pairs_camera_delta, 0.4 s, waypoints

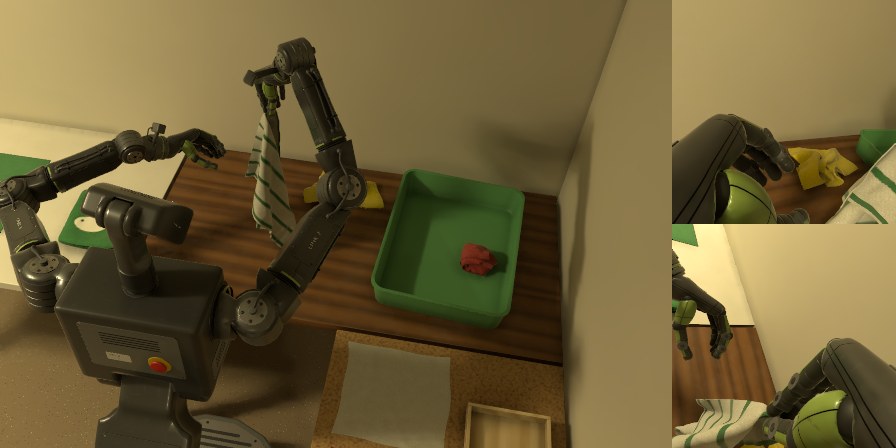R -160 -273 1659, -1 68 73, -58 -60 55, 0, tips 16 35 126, 20 49 125, 4 51 127, -12 47 122, -28 49 109. L -308 -170 1821, 79 52 32, -27 77 -58, 34, tips 15 -22 124, 21 -71 125, 5 -71 125, -12 -72 122, -27 -74 110. Base. Camera 2248, 2 -69 -72

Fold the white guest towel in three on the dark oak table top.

R: position x=-1 y=+0 z=+0 thumb thumb_x=+1 thumb_y=+18 thumb_z=-6 index index_x=+0 index_y=-7 index_z=-3 middle middle_x=+0 middle_y=-6 middle_z=-3 ring ring_x=+0 ring_y=+0 ring_z=+0 little little_x=+0 little_y=+0 little_z=+0 | L: position x=+24 y=+15 z=-7 rotation rx=-3.0 ry=-7.6 rz=-7.5 grip=+1 thumb thumb_x=+0 thumb_y=+0 thumb_z=+0 index index_x=+0 index_y=+0 index_z=+0 middle middle_x=+0 middle_y=+0 middle_z=-1 ring ring_x=+0 ring_y=+0 ring_z=+0 little little_x=+0 little_y=+0 little_z=+0 | base forward=+0 left=+0 turn_left=+0.0
